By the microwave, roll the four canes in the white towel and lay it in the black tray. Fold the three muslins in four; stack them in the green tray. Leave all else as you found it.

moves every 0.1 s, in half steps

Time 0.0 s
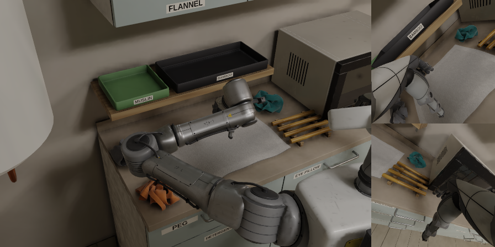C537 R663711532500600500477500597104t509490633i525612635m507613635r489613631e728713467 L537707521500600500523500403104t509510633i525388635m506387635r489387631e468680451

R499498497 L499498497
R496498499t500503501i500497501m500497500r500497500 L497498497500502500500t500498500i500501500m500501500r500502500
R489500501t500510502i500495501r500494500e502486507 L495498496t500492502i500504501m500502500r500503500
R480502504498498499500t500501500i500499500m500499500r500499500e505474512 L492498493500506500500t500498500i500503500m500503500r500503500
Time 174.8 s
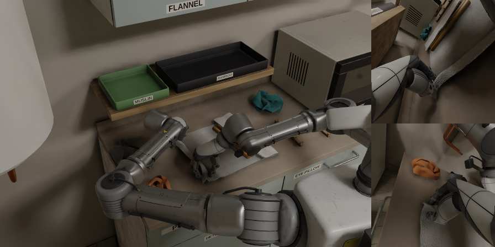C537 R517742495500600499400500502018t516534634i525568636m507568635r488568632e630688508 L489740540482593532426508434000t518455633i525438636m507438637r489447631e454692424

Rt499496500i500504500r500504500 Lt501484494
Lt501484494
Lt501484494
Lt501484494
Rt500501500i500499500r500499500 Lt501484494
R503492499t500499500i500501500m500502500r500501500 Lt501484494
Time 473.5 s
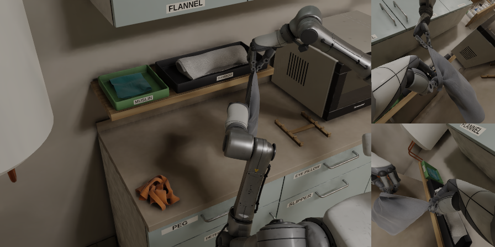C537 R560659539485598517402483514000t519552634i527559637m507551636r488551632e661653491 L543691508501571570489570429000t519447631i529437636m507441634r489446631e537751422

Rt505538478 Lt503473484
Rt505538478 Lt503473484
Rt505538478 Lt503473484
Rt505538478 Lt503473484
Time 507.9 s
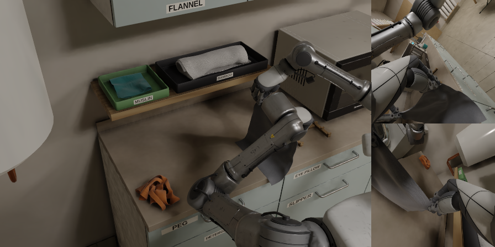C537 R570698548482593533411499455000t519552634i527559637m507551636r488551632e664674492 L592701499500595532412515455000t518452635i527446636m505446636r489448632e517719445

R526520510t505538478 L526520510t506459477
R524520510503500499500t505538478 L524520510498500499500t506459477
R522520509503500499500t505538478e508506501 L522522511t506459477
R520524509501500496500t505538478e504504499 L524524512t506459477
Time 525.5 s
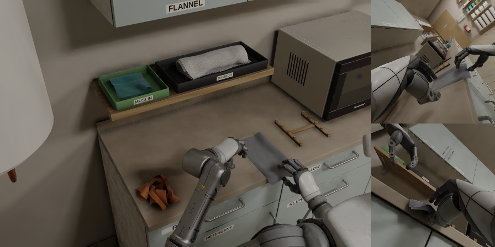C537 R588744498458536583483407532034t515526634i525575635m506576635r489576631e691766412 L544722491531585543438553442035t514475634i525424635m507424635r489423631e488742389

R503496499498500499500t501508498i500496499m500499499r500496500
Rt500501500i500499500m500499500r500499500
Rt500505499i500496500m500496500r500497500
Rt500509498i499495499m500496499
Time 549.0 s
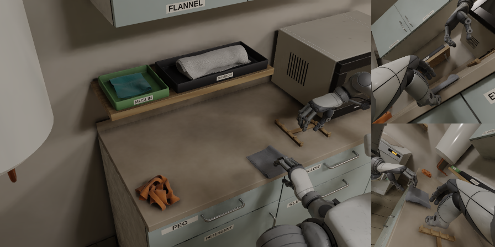C537 R617719532468594493408467477042t514522634i525579636m506580635r488580632e705703478 L588742496463551578522586454054t513484634i525414635m507414635r488414631e559769383

R512500495498490508500 L503526516505486504500e488490544
R508500496497494503500 L500522515504488501500e494492538
R504498495 L501516511504492501500e495492530
R499498496500500500500 L500510506e495494523
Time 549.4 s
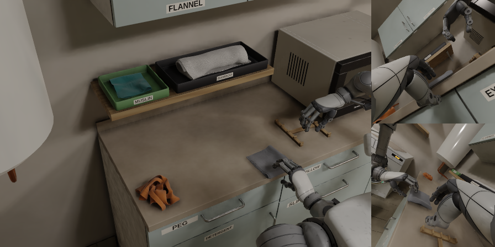C537 R619719532465593490411463473043t514522634i525580636m506580635r488580632e705703478 L588747500455547576524588459054t513484634i525414635m507414635r488414631e557767390

L499504504500498500500e495496515
hold
hold
hold
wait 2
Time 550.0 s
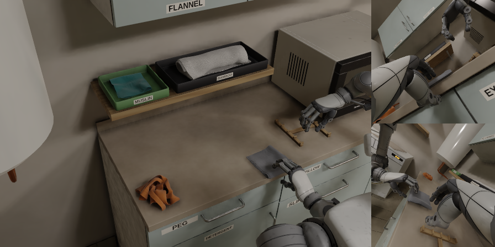C537 R619719532465593490411463473043t514522634i525580636m506580635r488580632e705704478 L588747500455547576524588459054t513484634i525414635m507414635r488414631e556767392

R495496496 L495498496
hold
hold
hold
hold
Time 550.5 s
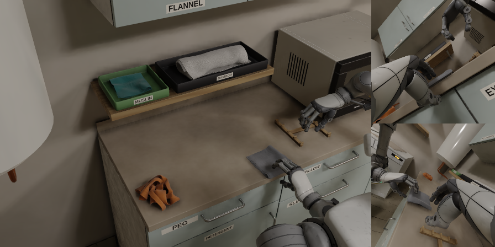C537 R618719531465593490411463473043t514522634i525580636m506580635r488580632e705704478 L588747500455547575524588459054t513484634i525414635m507414635r488414631e556767392

L499502497
L498506499
L497510501
L497510501
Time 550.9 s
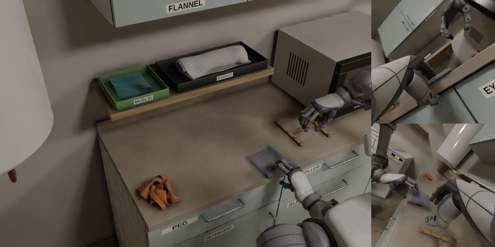C537 R618719531465593490411463473043t514522634i525580636m506580635r488580632e705704478 L587749500455547576524588459054t513484634i525414635m507414635r488414631e556767392

L498510499
L498508499
R499498497 L499504497
L500500494
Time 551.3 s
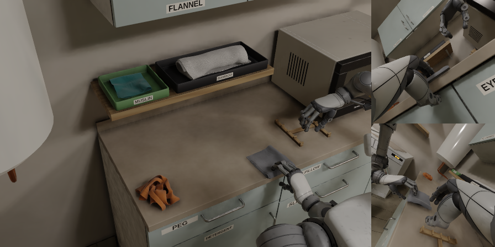C537 R618719531465593490411463473043t514522634i525580636m506580635r488580632e705704478 L587751501455547576524588459054t513484634i525414635m507414635r488414631e555767392

L503498490
L503498490
L504498489
L504498489
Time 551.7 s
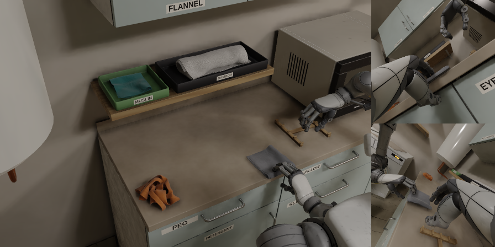C537 R618719532465593490411463473043t514522634i525580636m506580635r488580632e705704478 L588751499455547575524588459054t513484634i525414635m507414635r488414631e556767391

L503498490
L502498494
hold
hold
L499498497
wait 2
L499498496
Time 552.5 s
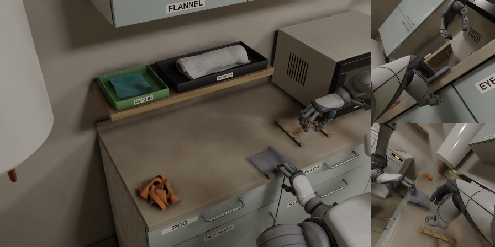C537 R618719532465593490411463473043t514522634i525580636m506580635r488580632e705704478 L589751498455547576524588459054t513484634i525414635m507414635r488414631e556767390

L499498496502500501500m500501500
L502500494
L502500492t500499500r500501500
L502500492502500501500i500501500
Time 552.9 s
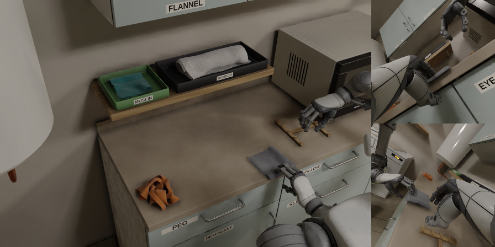C537 R618719532465593490411463473043t514522634i525580636m506580635r488580632e705704478 L589751497455547576524588460054t513484634i525414635m507414635r488414631e556768390

L502498492t500498500m500502500
L501500492503500503500t500497500i500502500m500501500r500504500
L501500492503500503500t500492500i500504500m500503500r500506500
L500500494505500504500t500499500i500500501m499500500r500502500
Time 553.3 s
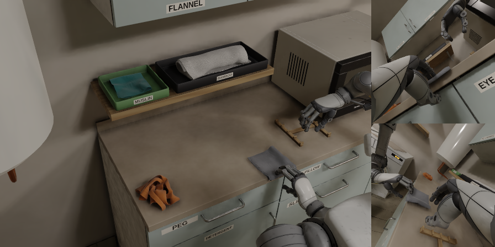C537 R618719532465593490411463473043t514522634i525580636m506580635r488580632e705704478 L590751496454544577522590462049t513481634i525416635m507416635r489418631e556768389

L502498494506500502500t500495500i500503500m500503500r500503500
L501500496506500502500t500502500i500501500m500502500r500499500
Lt500501500
hold
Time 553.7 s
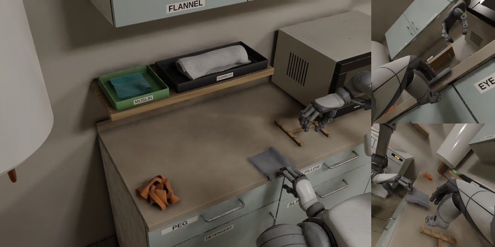C537 R618719532465593490411463473043t514522634i525580636m506580635r488580632e705704478 L590751496453541578521591465045t514479634i525418635m507418635r489418631e555768390

L499498497
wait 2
L499494497498500499500t500501500i500499500m500498500r500498500
L496490499496500499500t500502500
L496486501493502496500t500503500i500497500m500497500r500497500
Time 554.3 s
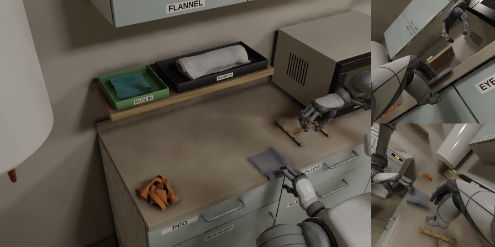C537 R618719532465593490411463473043t514522634i525580636m506580635r488580632e705704478 L590750496453543577522590463048t513481634i525417635m507417635r488416631e555768389

L496484501492502493500t500502500i500499500m500499500r500499500
L495484503490502493500t500503500i500497500m500497500r500497500e503498505
L495488503491502495500m500498500e496496513
L494492506492500498500e491494520
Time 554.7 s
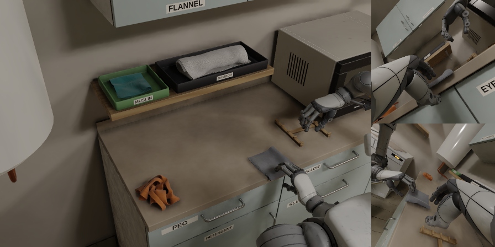C537 R618719531465593490411463473043t514522634i525580636m506580635r488580632e705704478 L590748497457550575525586456054t513484634i525414635m507414635r488414631e556767390

L493496510e491494522
L489500515497500497500e491496520
L488502517
L489500515499500497500
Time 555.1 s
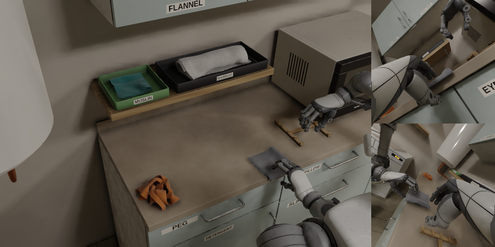C537 R618719532465593490411463473043t514522634i525580636m506580635r488580632e705704478 L588748500457552574526585455054t513484634i525414635m507414635r488413631e554767394

L493502510498500499500
L494506504
L497510501
L498510499
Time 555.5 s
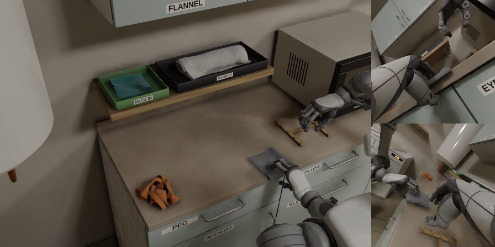C537 R618719531465593490411463473043t514522634i525580636m506580635r488580632e705704478 L587750502457553573526585454054t513484634i525414635m507414635r488413631e553766394

L499508497
L499504496
L500500494
L503498490
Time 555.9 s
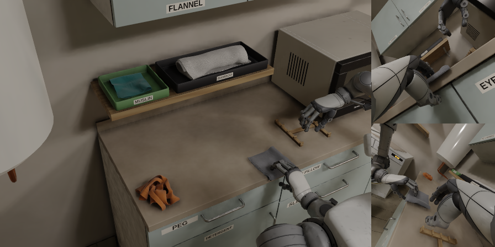C537 R618719532465593490411463473043t514522634i525580636m506580635r488580632e705704478 L587751501457553573526585454054t513484634i525414635m507414635r488413631e553767394

L504498489
L504498487
L504498487
L504498489
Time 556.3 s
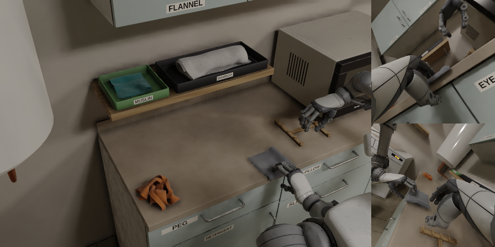C537 R618719532465593490411463473043t514522634i525580636m506580635r488580632e705704478 L588751499457553573526585454054t513484634i525414635m507414635r488413631e554767392

L502498492
hold
hold
hold
L497498501
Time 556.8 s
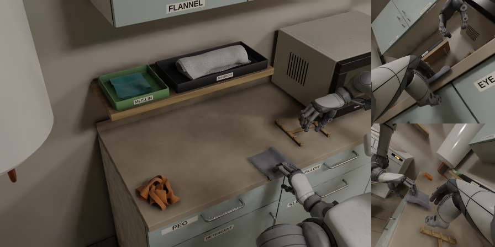C537 R618719532465593490411463473043t514522634i525580636m506580635r488580632e705704478 L589751498457553573526585454054t513484634i525414635m507414635r488413631e554767392

L495498503
L494498504
L494500504
L497500503
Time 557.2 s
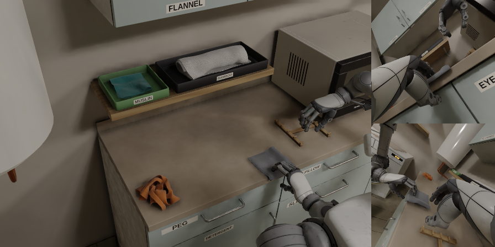C537 R618719532465593490411463473043t514522634i525580636m506580635r488580632e705704478 L588751500457553573526585454054t513484634i525414635m507414635r488413631e554767392

L498502499
hold
L499502497
L499502496
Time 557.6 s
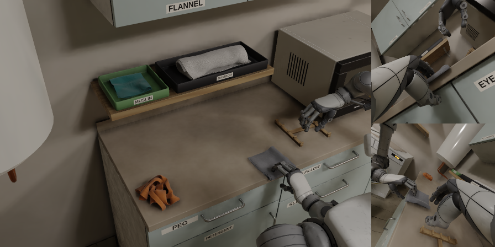C537 R618719531465593490411463473043t514522634i525580636m506580635r488580632e705704478 L588752500457553573526585454055t513484634i525413635m507413635r488413631e554767392

L502500494
L502500492
L504500489
L504498487i500502500
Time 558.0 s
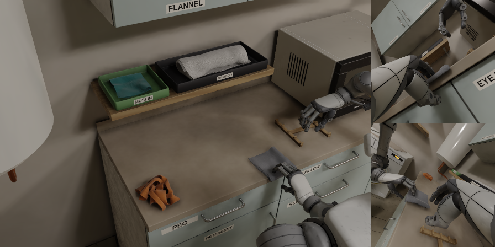C537 R618719532465593490411463473043t514522634i525580636m506580635r488580632e705704478 L588752499457553573526585454056t513484634i525413636m507412636r488413631e554767392

L504498489m500502500
L503500490
L501500492
Li500502500m499502499
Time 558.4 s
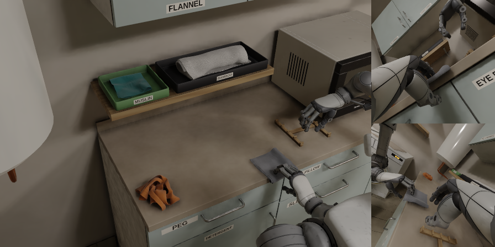C537 R618719531465593490411463473043t514522634i525580636m506580635r488580632e705704478 L589752497458553573526585454055t513485634i525413636m507413636r488413631e555767391

Lm499503499
hold
Li500503500
Lt500498500m500503500r500502500
Li500502500m500501500r500504500
L498498499t500493500i500504500m500502500r500505500
L498496499t500498500m500503500r500502500
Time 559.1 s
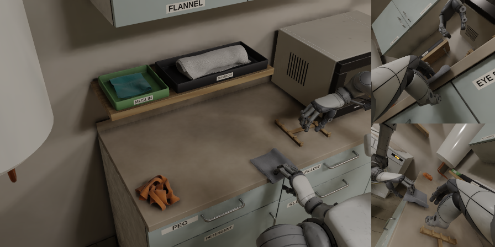C537 R618719531465593490411463473043t514522634i525580636m506580635r488580632e705704478 L589751497457553573526585454051t513481634i525414636m506414635r488416631e555767391

L497494501t501496500i500505500m500505500r500504500
L497492501t500497500i500505500m500505500r500504500
L497492501t501496500i500506500m500505500r500505500
L497492501t501496500i500506500m500505500r500504500
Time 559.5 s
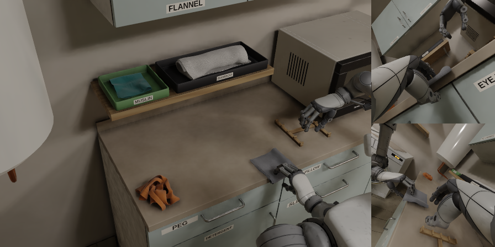C537 R618719532465593490411463473043t514522634i525580636m506580635r488580632e705704478 L589750497457553573526585454043t514478634i525418636m506418635r488420631e555767391

L496490501t501496500i500506500m500505500r500505500
L496490501i500506500m500505500r500504500
L497492501t501497500i500506500m500505500r500505500
L498492499t501496500i500505499m500505500r500504500
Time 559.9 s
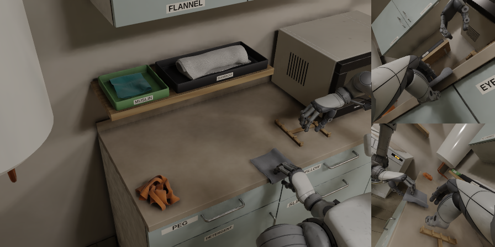C537 R618719532465593490411463473043t514522634i525580636m506580635r488580632e705704478 L589749498457553573526585454032t515473634i525426636m506425635r489426631e555767392

L498492499i500506499m500505500r500504500
L498492499498500499500t501496500m500505500r500504500
L497492501497500497500t501496500i500505500m500505500r500504500
L497490501497500497500i500504500m500505500r500504500
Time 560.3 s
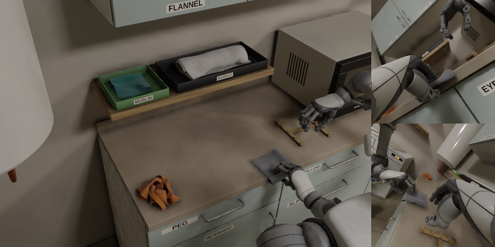C537 R618719532465593490411463473043t514522634i525580636m506580635r488580632e705704478 L588748498458555572527584453023t515469634i525431635m506430636r489431631e556767392

L498490499497500497500t501496500i500504500m500505500r500504500
L498490499496500499500t501496500i500504500m500505500r500504500e496496513
L498492499496500499500t501496500i500505500m500505500r500504500e492494518
L498490499497500497500t501496500i500505500r500504500e495494515
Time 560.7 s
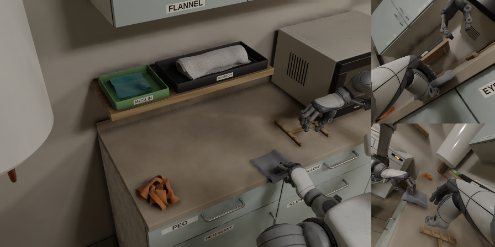C537 R618719532465593490411463473043t514522634i525580636m506580635r488580632e705704478 L588746499459557571528582450012t516465634i525436635m506437636r489436631e555766394

L498490499495500496500t501496500i500505500m500504499r500504500
R499498497 L498490499t501496500i500505500m500506499r500505500e501498511
L499492497496500499500t501496500i500505500r500505500e495496515
Lt501496500i500506500m500505500r500505500e488494517
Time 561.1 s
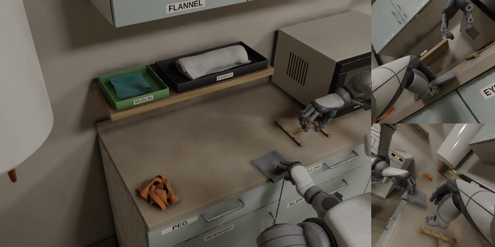C537 R618719532465593490411463473043t514522634i525580636m506580635r488580632e705704478 L588745499460560569530580448004t517461634i525441636m506441636r489441631e555766396

L499496497t501495500i499507499m500505500r500505500e488494517
Lt501495500i499508498m500506499r500505500e492496512
Lt500498499m500507499r500505500
Lt501492498m500504498
Lt502484495i497509497m500505497
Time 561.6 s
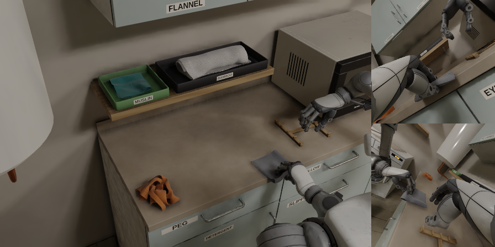C537 R618719532465593490411463473043t514522634i525580636m506580635r488580632e705704478 L588744499460560569530580448003t516463635i526444636m506444637r489447632e553765398

Lt503477493i497512496m500506496
Lt503477492i496513495
Lt503478492
Lt503478492i496513495
Lt503478493m499507497
Lt502478493
L496496499t502478493
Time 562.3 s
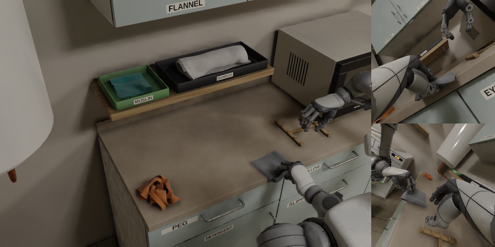C537 R618719532465593490411463473043t514522634i525580636m506580635r488580632e705704478 L588744499460560569530580448001t517461635i525444636m507444636r488446633e553765398

L496490499t503478492
L494480498t503478492m499508496
L494472498499500497500t503478492
L494466500t502479492
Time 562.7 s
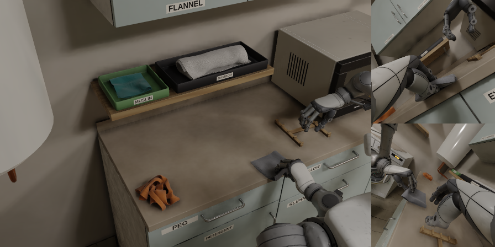C537 R618719532465593490411463473043t514522634i525580636m506580635r488580632e705704478 L588741499460561569530579447000t517460635i525444636m507444636r489447632e554765399

L492462499t502479492
L489460501t502479492
L487460500498500499500t502478493e502492521
L485458500t502478493e489488534
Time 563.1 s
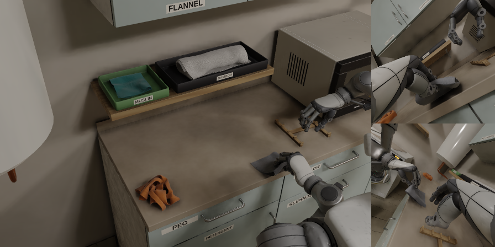C537 R618719532465593490411463473043t514522634i525580636m506580635r488580632e705704478 L586733499461562568530579446000t517461635i525444636m506444636r489447632e555764401

L481456500t502478493e476482541
L474454502498500499500t502478492e478484537
L468452502t502478492e487486527
L461448502497500497500t502478492e490490524
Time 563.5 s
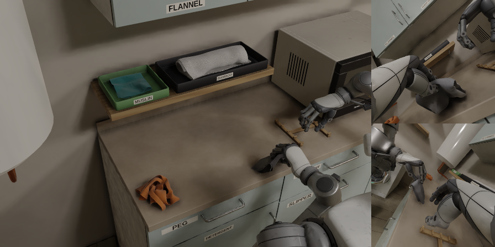C537 R618719532465593490411463473043t514522634i525580636m506580635r488580632e705704478 L581724500461563567531578445000t517460635i525444636m506444636r489447632e551761408

L458446501t502478492e485486527
L453446502497500497500t502478492e464476541
L451448503t502478492e456472545
L449448502496500499500t502478492e467476538
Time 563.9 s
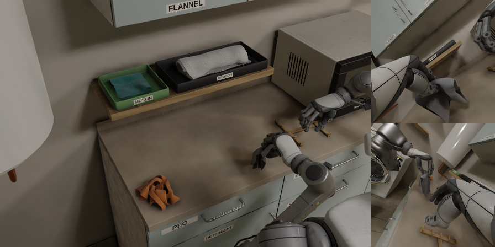C537 R618719532465593490411463473043t514522634i525580636m506580635r488580632e705703478 L572714501463565566532576443000t517460635i525444636m506444636r489447632e544756415

L449448502496502499500t502478492e480480529
L451450503497502497500t502478492e483480526
L449452502495500496500t502479492e483480528
L445454501494500498500t502478492
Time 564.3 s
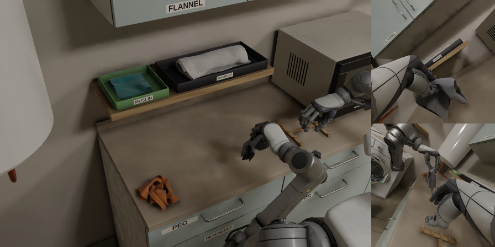C537 R618719532465593490411463473043t514522634i525580636m506580635r488580632e705704478 L563705502465568564533573440000t517460635i525444636m506444636r489447632e540753421

L442454503492500498500t502478492
L441454502493502496500t502478493
L439454501493502496500t502478493
L437454501493500496500t502478492e471468533
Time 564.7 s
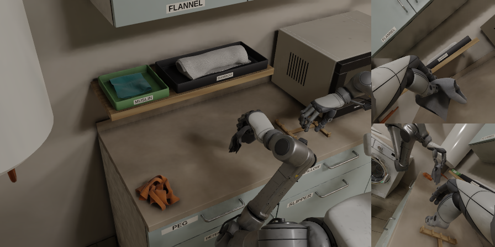C537 R618719532465593490411463473043t514522634i525580636m506580635r488580632e705704478 L549695503468573560534568435000t517460635i525444636m506444636r489447632e537748427

L436456503491500495500t503478492
L436456503491500495500t503478492
L434456502493502496500t502478492
L434456502493502496500t502478492
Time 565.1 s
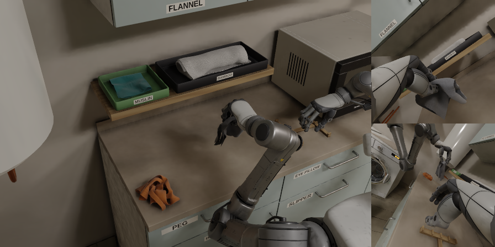C537 R618719532465593490411463473043t514522634i525580636m506580635r488580632e705704478 L537686504471578556536563431000t517460635i525444636m506444636r489447632e531740434

L434458504492500498500t502478492
L436458505492498498500t502478492
L438460503492500498500t502478492e481464526
L436458503495500496500t502478492
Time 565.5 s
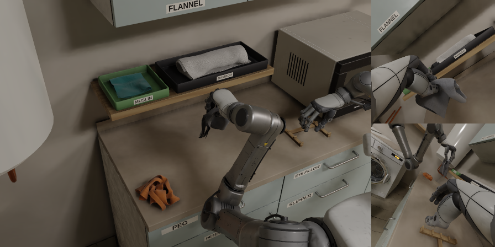C537 R618719532465593490411463473043t514522634i525580636m506580635r488580632e705704478 L525679505473581552537558427000t517460635i525444636m506444636r489447632e526732440

L436456505495500496500t502478492
L431454507494498498500t502478492
L426454508494498498500t502478492
L424454507494500498500t502478492
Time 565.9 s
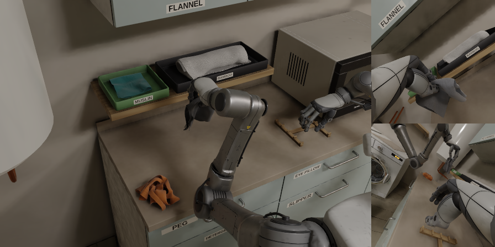C537 R618719532465593490411463473043t514522634i525580636m506580635r488580632e705704478 L509669507475585547538553424000t517460635i525444636m506444636r489447632e519722444

L424452507495500496500t502478492e455448511
L424452509495500496500t502478492e444446503
L424452509497500497500t502478492e449444502
L426456508496498499500t502478492e458450501
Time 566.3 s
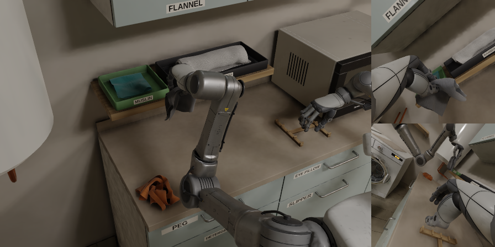C537 R618719532465593490411463473043t514522634i525580636m506580635r488580632e706704478 L493660509478588543540548422000t517460635i525444636m506444636r489447632e509711446

L432458508496498499500t502478492
L439460506496500499500t502478492
L446464506496500499500t502478492
L452470506498500499500t502478492
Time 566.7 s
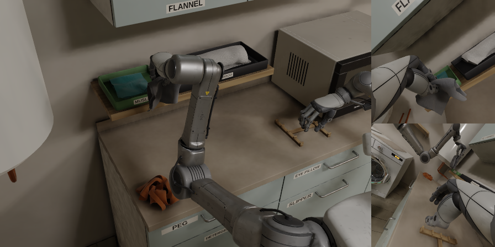C537 R618719532465593490411463473043t514522634i525580636m506580635r488580632e706703478 L480652510479589540540545420000t517460635i525444636m506444636r489447632e502700446

L461476504t502478492
L472482502500500500500t502478492
L485488500t502478492
L494494498t502478492
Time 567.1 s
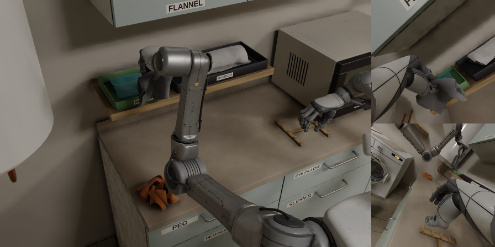C537 R618719532465593490411463473043t514522634i525580636m506580635r488580632e706703478 L474649511480590539540544420000t517460635i525444636m506444636r489447632e500696446

Lt502478492
Lt502478492
Lt502478492
Lt502478492
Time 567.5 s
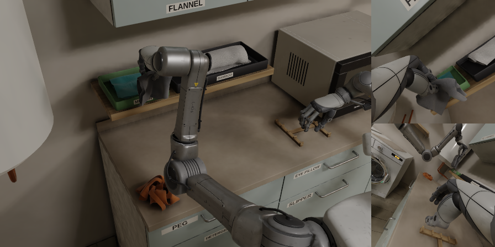C537 R618719532465593490411463473043t514522634i525580636m506580635r488580632e706703478 L474648511480590539541544420000t517460635i525444636m506444636r489447632e499696446

Lt502478492
Lt502478492
L501498496t502478492
Lt502478492
Lt502478492
Lt502478492
Lt502478492
Lt502478492
Lt502478492
L498500499t502478492
L492506504t502478492
